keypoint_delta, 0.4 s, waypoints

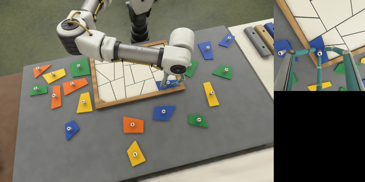R 135 667 317, 1 100 -1, 69 0 72, 33, tips 0 -22 199, 22 13 199, -18 10 199. Base. Camera 700, -3 92 38, 100 4 0

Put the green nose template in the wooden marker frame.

R526467523508500502489500495t500500500i497498500m501499500 B500500500
